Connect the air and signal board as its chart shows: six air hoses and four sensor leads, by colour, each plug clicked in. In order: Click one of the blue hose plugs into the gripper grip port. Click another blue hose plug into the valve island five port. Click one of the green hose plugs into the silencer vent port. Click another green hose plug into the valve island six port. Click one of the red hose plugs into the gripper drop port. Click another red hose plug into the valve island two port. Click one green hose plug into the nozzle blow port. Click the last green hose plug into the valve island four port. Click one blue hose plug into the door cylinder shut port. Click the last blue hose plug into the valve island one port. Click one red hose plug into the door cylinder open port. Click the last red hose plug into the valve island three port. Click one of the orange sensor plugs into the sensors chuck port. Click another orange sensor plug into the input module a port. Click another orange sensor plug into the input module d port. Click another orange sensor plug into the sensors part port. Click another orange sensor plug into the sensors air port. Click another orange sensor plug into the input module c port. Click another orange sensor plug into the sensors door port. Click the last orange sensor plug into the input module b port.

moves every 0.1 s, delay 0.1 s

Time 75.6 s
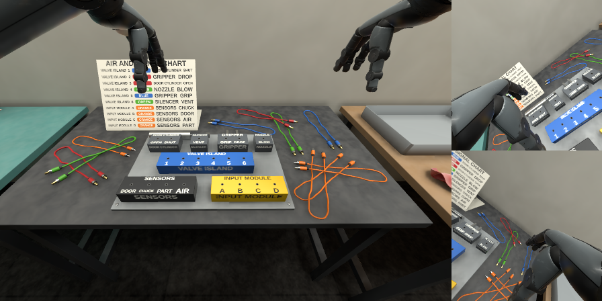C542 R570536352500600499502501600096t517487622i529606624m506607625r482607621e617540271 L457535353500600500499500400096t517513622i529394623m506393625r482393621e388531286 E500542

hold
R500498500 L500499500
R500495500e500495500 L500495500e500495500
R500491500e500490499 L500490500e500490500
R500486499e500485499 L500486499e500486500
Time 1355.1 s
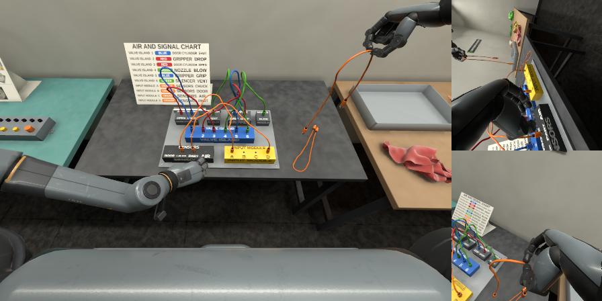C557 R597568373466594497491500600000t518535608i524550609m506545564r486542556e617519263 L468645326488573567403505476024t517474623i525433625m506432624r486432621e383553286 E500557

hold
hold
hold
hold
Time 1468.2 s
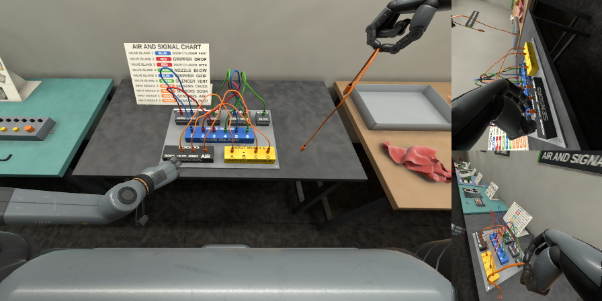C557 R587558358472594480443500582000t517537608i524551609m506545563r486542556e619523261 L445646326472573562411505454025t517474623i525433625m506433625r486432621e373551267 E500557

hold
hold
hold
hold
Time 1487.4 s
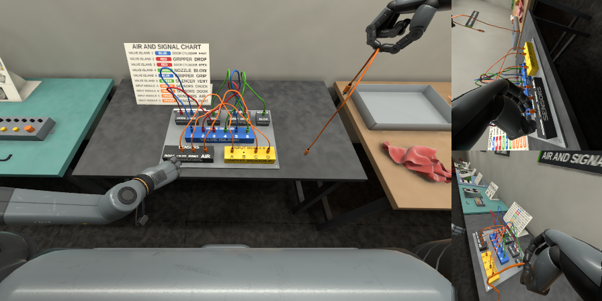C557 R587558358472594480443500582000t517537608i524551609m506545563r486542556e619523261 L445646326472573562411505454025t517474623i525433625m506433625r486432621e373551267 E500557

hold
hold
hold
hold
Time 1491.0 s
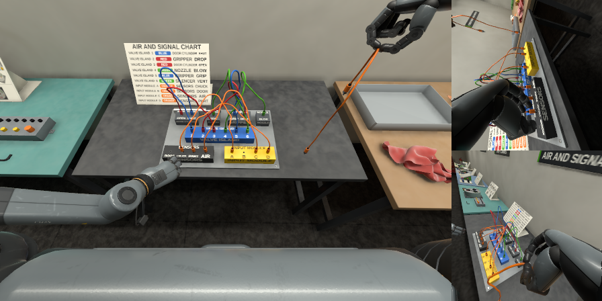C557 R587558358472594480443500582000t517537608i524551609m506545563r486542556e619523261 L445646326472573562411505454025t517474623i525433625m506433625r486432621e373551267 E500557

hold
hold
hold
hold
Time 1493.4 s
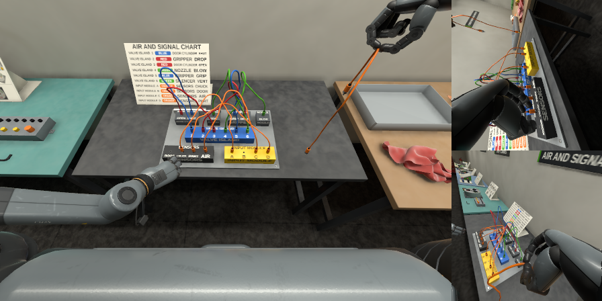C557 R587558358472594480443500582000t517537608i524551609m506545563r486542556e619523261 L445646326472573562411505454025t517474623i525433625m506433625r486432621e373551267 E500557

hold
hold
hold
hold
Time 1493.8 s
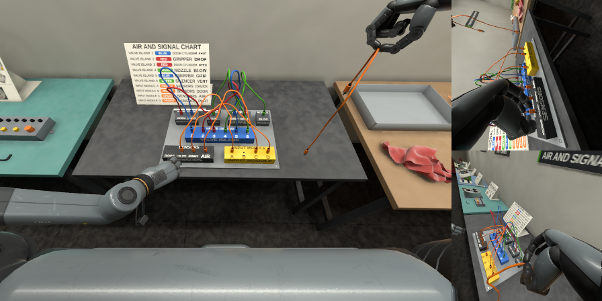C557 R587558358472594480443500582000t517537608i524551609m506545563r486542556e619523261 L445646326472573562411505454025t517474623i525433625m506433625r486432621e373551267 E500557

hold
hold
hold
hold
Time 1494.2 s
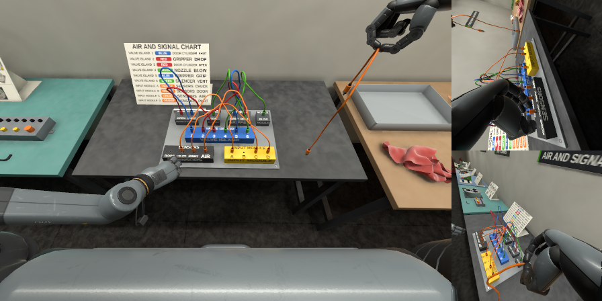C557 R587558358472594480443500582000t517537608i524551609m506545563r486542556e619523261 L445646326472573562411505454025t517474623i525433625m506433625r486432621e373551267 E500557

hold
hold
hold
hold
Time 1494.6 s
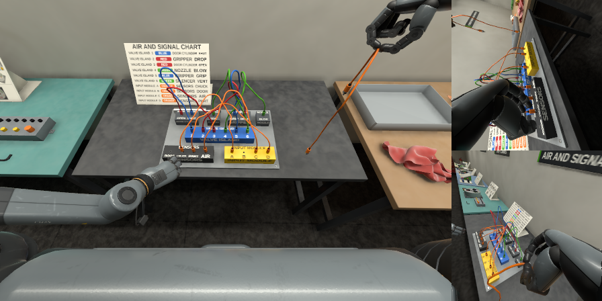C557 R587558358472594480443500582000t517537608i524551609m506545563r486542556e619523261 L445646326472573562411505454025t517474623i525433625m506433625r486432621e373551267 E500557

hold
hold
hold
hold
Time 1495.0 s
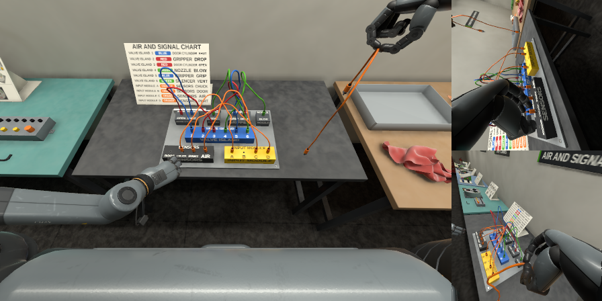C557 R587558358472594480443500582000t517537608i524551609m506545563r486542556e619523261 L445646326472573562411505454025t517474623i525433625m506433625r486432621e373551267 E500557

hold
hold
hold
hold
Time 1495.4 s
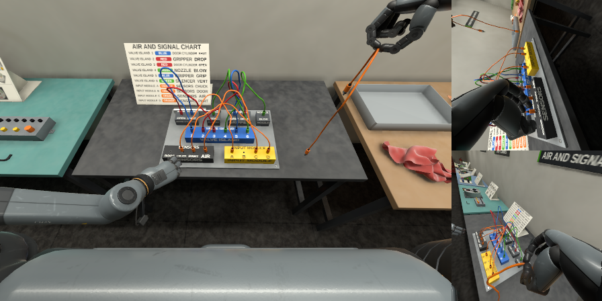C557 R587558358472594480443500582000t517537608i524551609m506545563r486542556e619523261 L445646326472573562411505454025t517474623i525433625m506433625r486432621e373551267 E500557

hold
hold
hold
hold
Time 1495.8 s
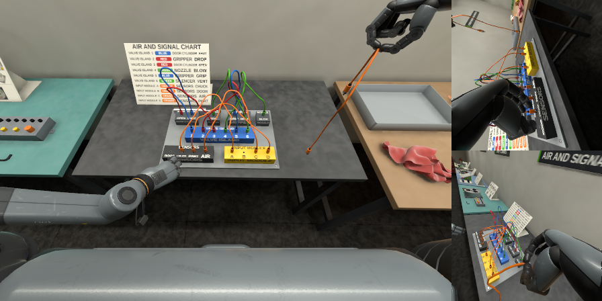C557 R587558358472594480443500582000t517537608i524551609m506545563r486542556e619523261 L445646326472573562411505454025t517474623i525433625m506433625r486432621e373551267 E500557

hold
hold
hold
hold
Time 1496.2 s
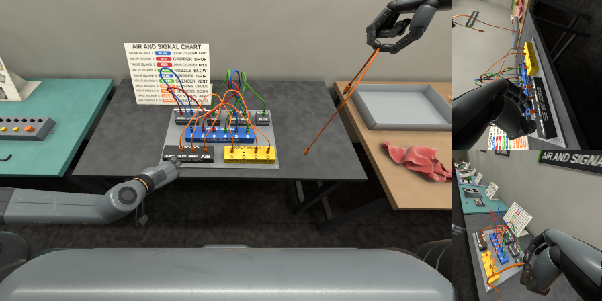C557 R587558358472594480443500582000t517537608i524551609m506545563r486542556e619523261 L445646326472573562411505454025t517474623i525433625m506433625r486432621e373551267 E500557

hold
hold
hold
hold
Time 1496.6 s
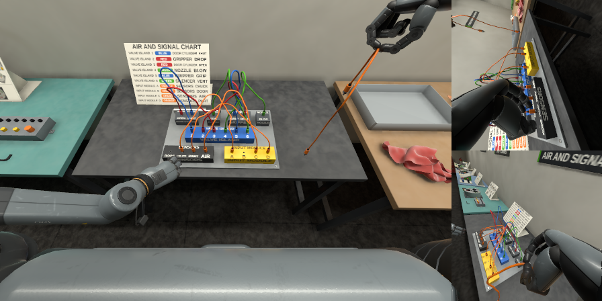C557 R587558358472594480443500582000t517537608i524551609m506545563r486542556e619523261 L445646326472573562411505454025t517474623i525433625m506433625r486432621e373551267 E500557

hold
hold
hold
hold
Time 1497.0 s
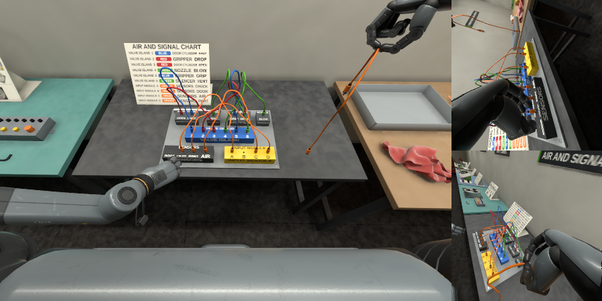C557 R587558358472594480443500582000t517537608i524551609m506545563r486542556e619523261 L445646326472573562411505454025t517474623i525433625m506433625r486432621e373551267 E500557

hold
R491497497500501500500
R481495494500502500500
R476494493501503500500
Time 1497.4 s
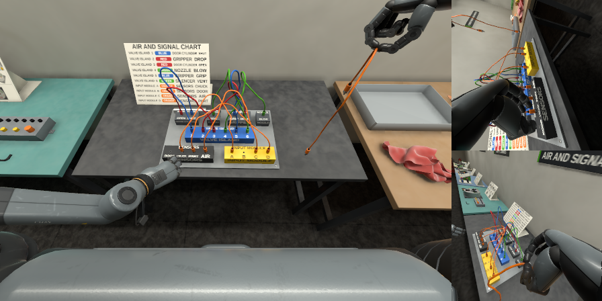C557 R584557357472594480444500583000t517537608i524551609m506545563r486542556e619523260 L445646326472573562411505454025t517474623i525433625m506433625r486432621e373551267 E500557

R475495493501503500500
R477495494500503500500
R475496495500504500500
R467496494500505500500
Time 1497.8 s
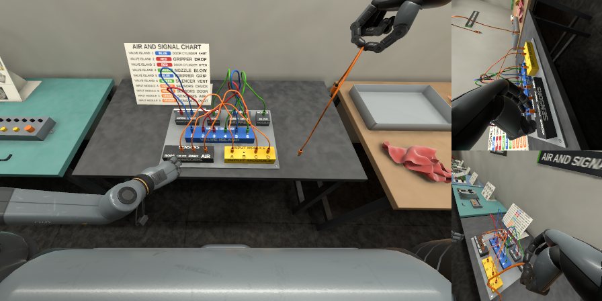C557 R574555354471594482448500585000t517537608i524551609m506545563r486542556e620523257 L445646326472573562411505454025t517474623i525433625m506433625r486432621e373551268 E500557

R458494491500507501500
R453493490500508501500
R452494490500508500500
R452495492500509500500
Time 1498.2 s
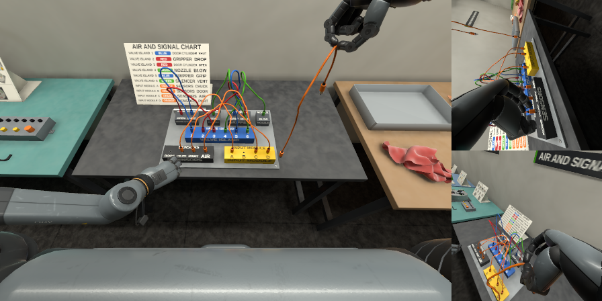C557 R555553351469594485457500591000t517537608i524551609m506545563r486542556e620522256 L445646326472573562411505454025t517474623i525433625m506433625r486432621e373551268 E500557

R453496494500510501500
R452498494500511501500
R452498494501511500500e492493520
R451498495501512500500e489491525
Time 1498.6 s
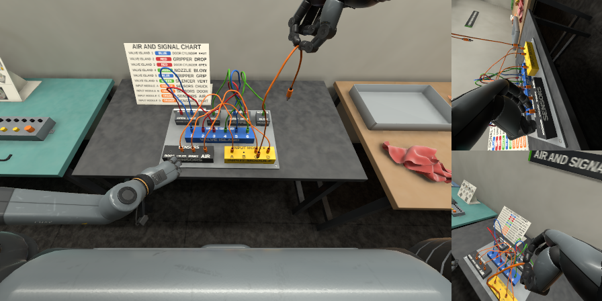C557 R534552348467594490472500596000t517537608i524551609m506545563r486542556e618521261 L445646326472573562411505454025t517474623i525433625m506433625r486432621e373551267 E500557

R451498495500512501500e485492530
R452499495500512501500
R452500495500513501500
R452500494500513501500
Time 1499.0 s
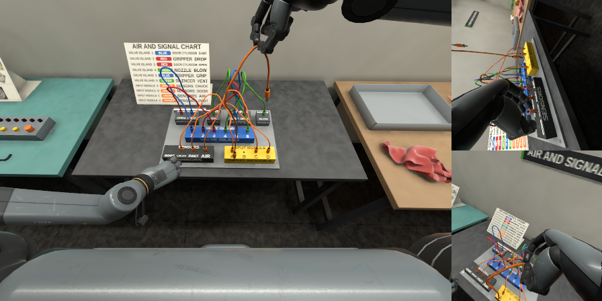C557 R513551347466594497490500599000t517537608i524551609m506545563r486542556e612517275 L445646326472573562411505454025t517474623i525433625m506433625r486432621e373551267 E500557

R452500493500512501500
R452500492500512501500e462485533
R453501492500512500500e457483530
R453501492500512500500e452485528
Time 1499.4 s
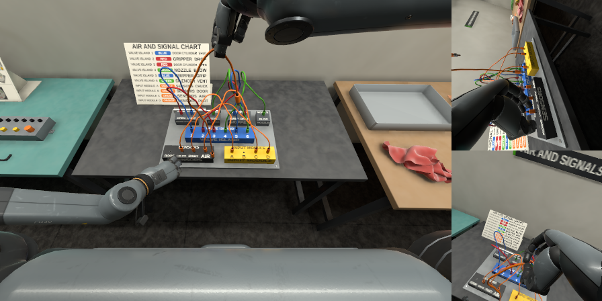C557 R492551344466594503508500600000t517537608i524551609m506545563r486542556e597512291 L445646326472573562411505454025t517474623i525433625m506433625r486432621e373551267 E500557

R453501492500512500500e449487524 L498501499
R454501491501511501500e448489519 L488504497
R455502490501510501500e448490514 L478506495
R459504490500509500500e451492509 L478506494
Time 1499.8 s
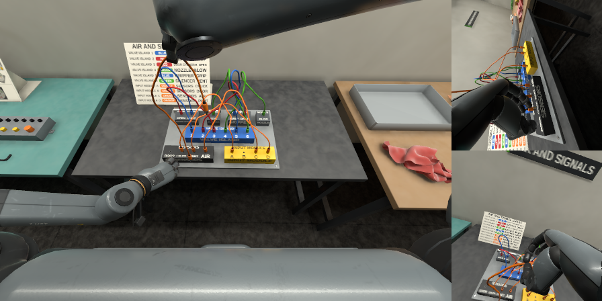C557 R472552341467594509526500597000t517537608i524551609m506545563r486542556e575506301 L441647325472573562411505454025t517474623i525433625m506433625r486432621e373551266 E500557

R464507491500508500500e455495506 L483505496
R471511492500507500500 L492503498
R476513494500506501500
R478513495500505501500
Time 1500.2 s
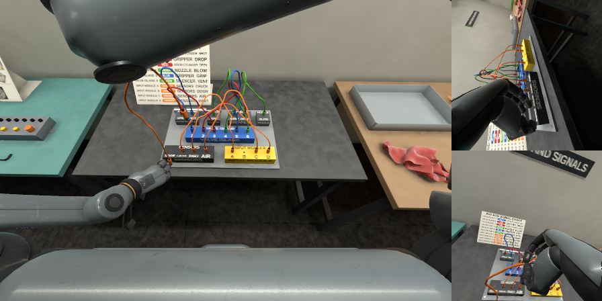C557 R457556338469594512537500593000t517537608i524551609m506545563r486542556e556504305 L435649324472573562411505454025t517474623i525433625m506433625r486432621e372548263 E500557

R480513496500505500500
R483512499500504500500
R487511503501503500500
R493512507
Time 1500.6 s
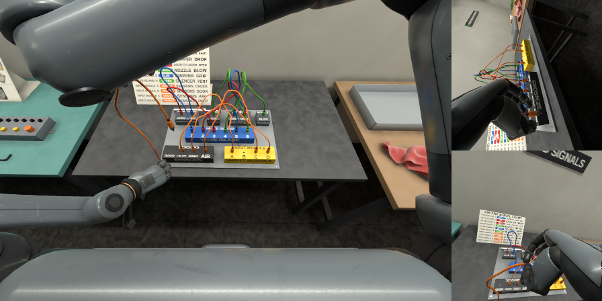C557 R448561337469594515543500590000t517537608i524551609m506545563r486542556e544506306 L435649324472573562411505454025t517474623i525433625m506433625r486432621e372548263 E500557

R498513509
R501512511
R501511512e499504502
R500508514e500503501
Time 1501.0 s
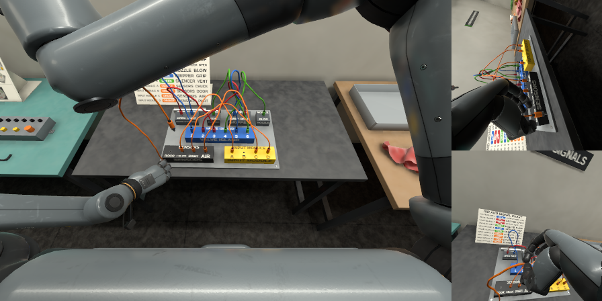C557 R447567341470594515544500590000t517537608i524551609m506545563r486542556e541509307 L435649324472573562411505454025t517474623i525433625m506433625r486432621e372548262 E500557

R500504517e500504502
R501502518
R501501517
R501500514
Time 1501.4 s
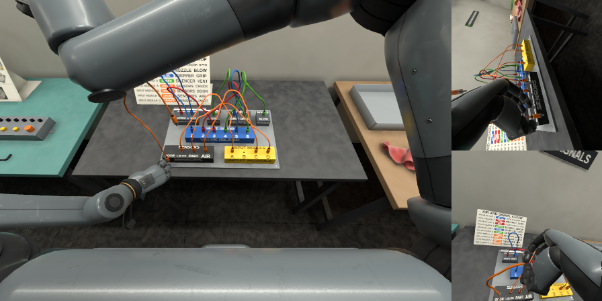C557 R447569349470594515544500590000t517537608i524551609m506545563r486542556e541511308 L436648324472573562411505454025t517474623i525433625m506433625r486432621e372548263 E500557

R501499512 L500499502
R500500511 L500498511
R500500510 L500496520
R500500509 L501495525
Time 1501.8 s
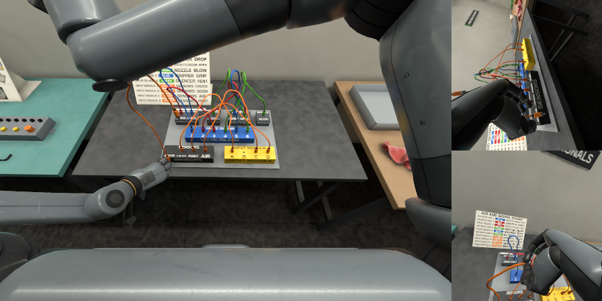C557 R447569354470594515544500590000t517537608i524551609m506545563r486542556e541512309 L435648327472573562411505454025t517474623i525433625m506433625r486432621e372548263 E500557

R501500507 L501496526
R501500503 L501496521
L501496515
L500498507
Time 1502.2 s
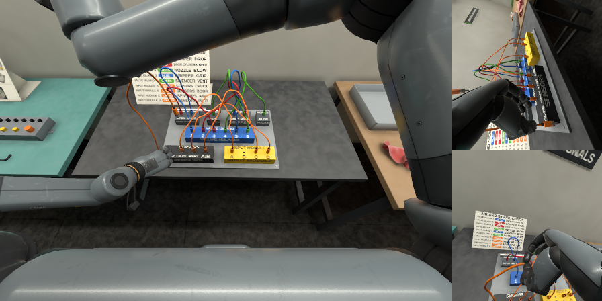C557 R447569356469594515544500590000t517537608i524551609m506545563r486542556e540513309 L436646337472573562411505454025t517474623i525433625m506433625r486432621e373549266 E500557

R500500499
R500500500 L500500500
hold
hold
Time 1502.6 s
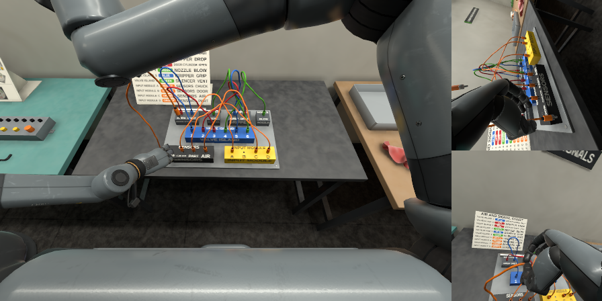C557 R447569356469594515544500590000t517537608i524551609m506545563r486542556e541513309 L436646338472573562411505454025t517474623i525433625m506433625r486432621e373549267 E500557

hold
hold
hold
hold
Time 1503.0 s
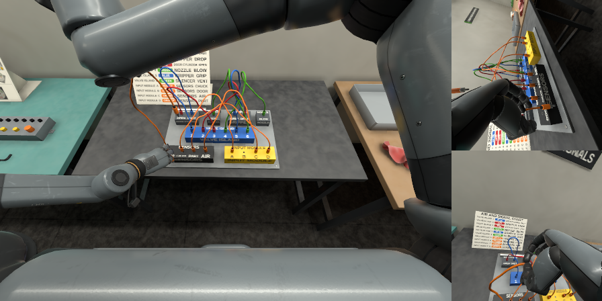C557 R447569356469594515544500590000t517537608i524551609m506545563r486542556e540513309 L436646338472573562411505454025t517474623i525433625m506433625r486432621e373549267 E500557

hold
hold
hold
hold
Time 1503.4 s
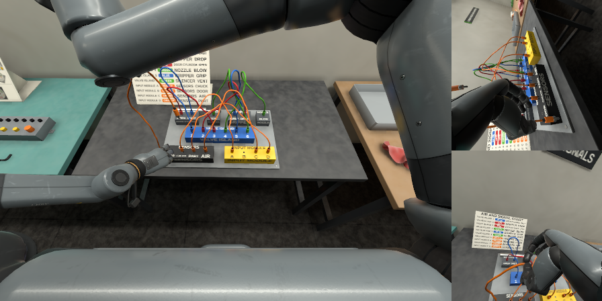C557 R447569356469594515544500590000t517537608i524551609m506545563r486542556e540513309 L436646338472573562411505454025t517474623i525433625m506433625r486432621e373549267 E500557

hold
hold
hold
hold
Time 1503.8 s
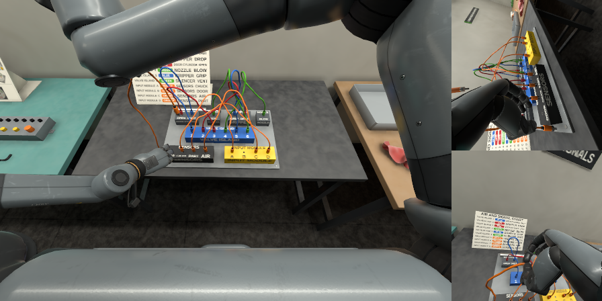C557 R447569356469594515544500590000t517537608i524551609m506545563r486542556e540513309 L436646338472573562411505454025t517474623i525433625m506433625r486432621e373549267 E500557

hold
hold
hold
hold
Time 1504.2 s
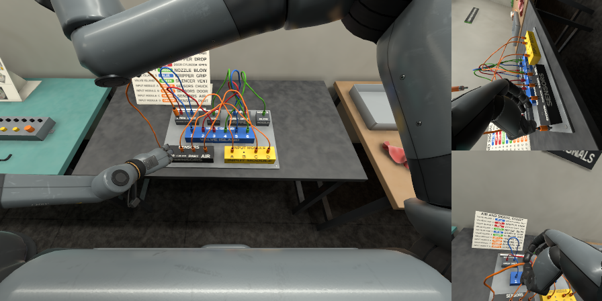C557 R447569356469594515544500590000t517537608i524551609m506545563r486542556e540513309 L436646338472573562411505454025t517474623i525433625m506433625r486432621e373549267 E500557

hold
hold
hold
hold
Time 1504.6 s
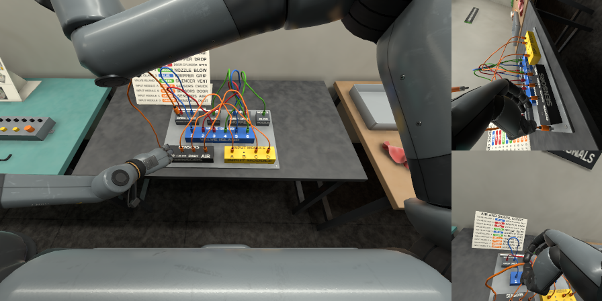C557 R447569356469594515544500590000t517537608i524551609m506545563r486542556e540513309 L436646338472573562411505454025t517474623i525433625m506433625r486432621e373549267 E500557

hold
hold
hold
hold
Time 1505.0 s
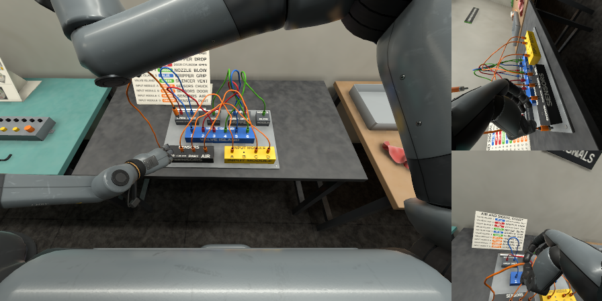C557 R447569356469594515544500590000t517537608i524551609m506545563r486542556e540513309 L436646338472573562411505454025t517474623i525433625m506433625r486432621e373549267 E500557

hold
hold
hold
hold
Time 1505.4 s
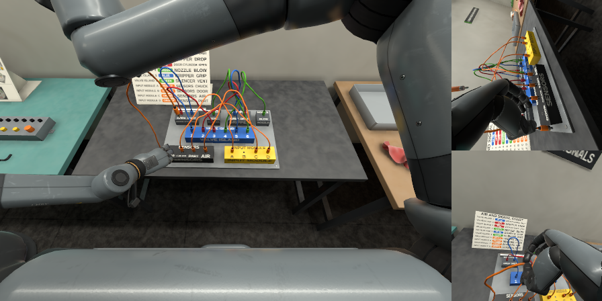C557 R447569356469594515544500590000t517537608i524551609m506545563r486542556e540513309 L436646338472573562411505454025t517474623i525433625m506433625r486432621e373549267 E500557

hold
hold
hold
hold
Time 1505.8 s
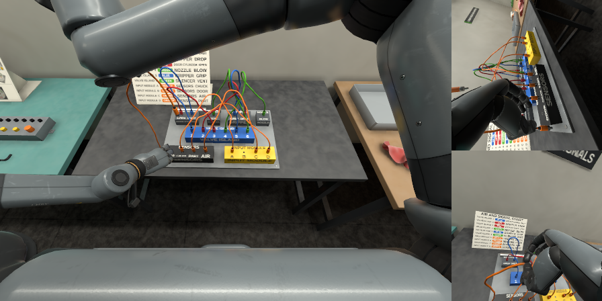C557 R447569356469594515544500590000t517537608i524551609m506545563r486542556e540513309 L436646338472573562411505454025t517474623i525433625m506433625r486432621e373549267 E500557

hold
hold
hold
hold
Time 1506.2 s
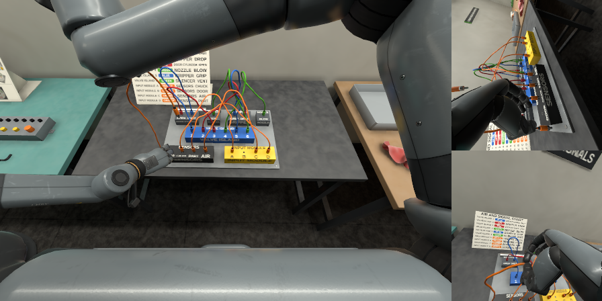C557 R447569356469594515544500590000t517537608i524551609m506545563r486542556e540513309 L436646338472573562411505454025t517474623i525433625m506433625r486432621e373549267 E500557

hold
hold
hold
hold
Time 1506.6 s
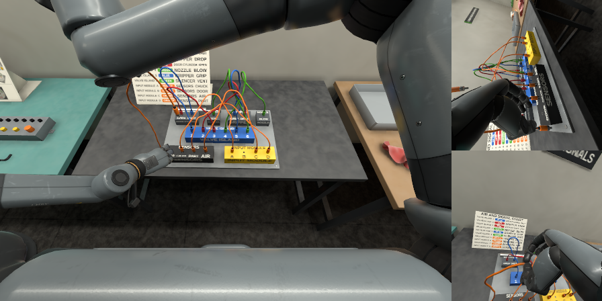C557 R447569356469594515544500590000t517537608i524551609m506545563r486542556e540513309 L436646338472573562411505454025t517474623i525433625m506433625r486432621e373549267 E500557

hold
hold
hold
hold
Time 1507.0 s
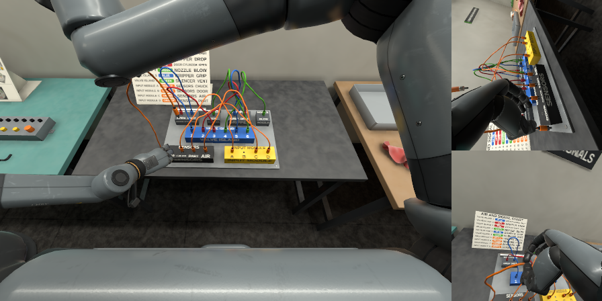C557 R447569356469594515544500590000t517537608i524551609m506545563r486542556e540513309 L436646338472573562411505454025t517474623i525433625m506433625r486432621e373549267 E500557

hold
hold
hold
hold
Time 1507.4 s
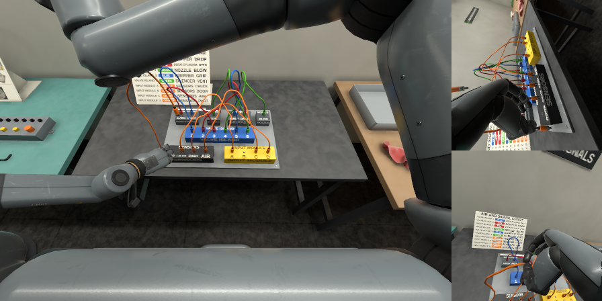C557 R447569356469594515544500590000t517537608i524551609m506545563r486542556e540513309 L436646338472573562411505454025t517474623i525433625m506433625r486432621e373549267 E500557

hold
hold
hold
hold
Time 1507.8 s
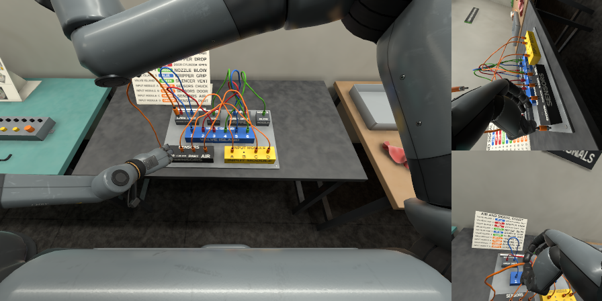C557 R447569356469594515544500590000t517537608i524551609m506545563r486542556e540513309 L436646338472573562411505454025t517474623i525433625m506433625r486432621e373549267 E500557

hold
hold
L500500502
R500498500 L498503513499500503500
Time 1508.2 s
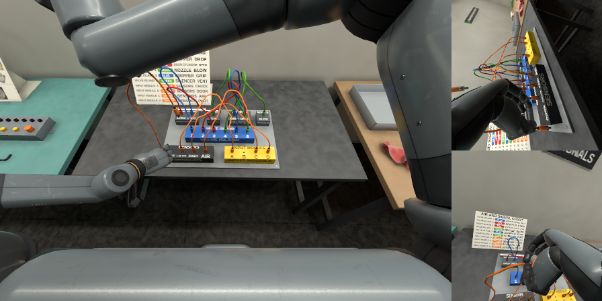C557 R447569356469594515544500590000t517537608i524551609m506545563r486542556e540513309 L436646338472573562411505454025t517474623i525433625m506433625r486432621e373549267 E500557

R500497500 L496506524498500506500
R500496500 L495508527498500506500e507505519
R501496501 L494510524498500504500e507504517
R501497500 L493512520499500503500
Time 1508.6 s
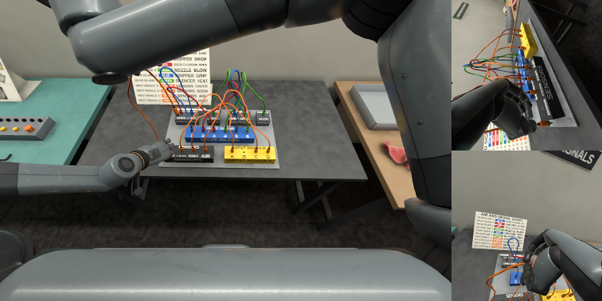C557 R447568356469594515544500590000t517537608i524551609m506545563r486542556e540513309 L434649348467572560411497454025t517474623i525433625m506433625r486432621e375550273 E500557

R500497499 L493514515
L494513511
L495510508
hold
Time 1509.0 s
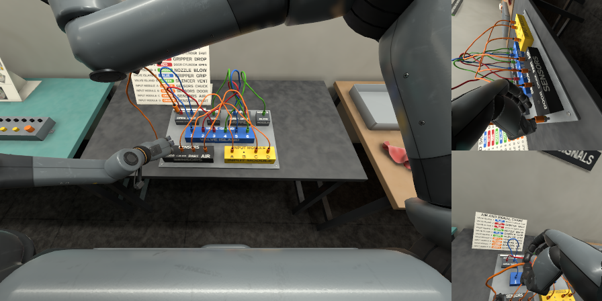C557 R447567356469594515544500590000t517537608i524551609m506545563r486542556e541512309 L431655354465572560411495454025t517474623i525433625m506433625r486432621e378554277 E500557

L500501501
hold
hold
hold
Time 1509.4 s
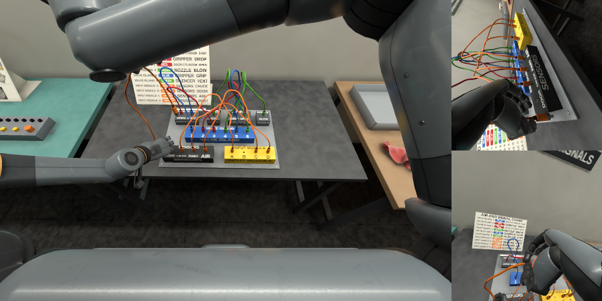C557 R447567356469594515544500590000t517537608i524551609m506545563r486542556e540512309 L430655355465572560411495454025t517474623i525433625m506433625r486432621e378555278 E500557

hold
hold
hold
hold
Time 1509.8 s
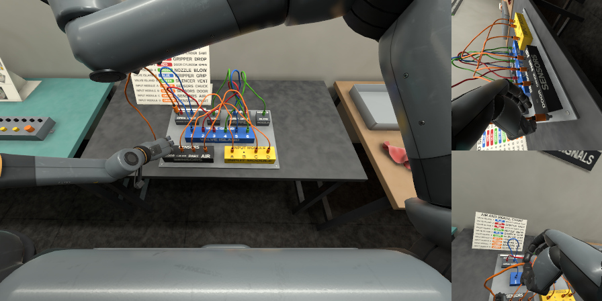C557 R447567356469594515544500590000t517537608i524551609m506545563r486542556e541512309 L430655355465572560411495454025t517474623i525433625m506433625r486432621e378555278 E500557

hold
hold
hold
hold
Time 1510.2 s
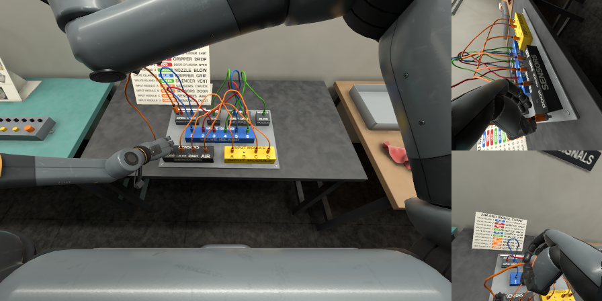C557 R447567356469594515544500590000t517537608i524551609m506545563r486542556e541512309 L430655355465572560411495454025t517474623i525433625m506433625r486432621e378555278 E500557

hold
L498504499499499500500
L497507498499499501500
L496509498498500501500
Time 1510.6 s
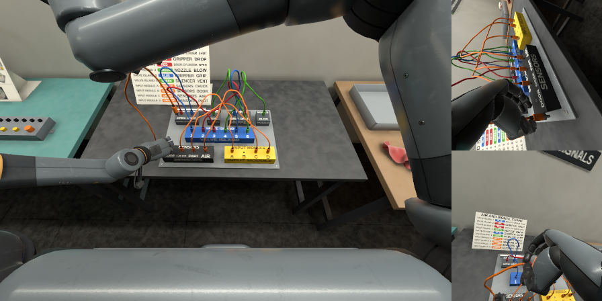C557 R447567356469594515544500590000t517537608i524551609m506545563r486542556e540512309 L430657355465573559412495454025t517474623i525433625m506433625r486432621e378556278 E500557

L496508498498500501500
L496507499
L498505499
L499502499
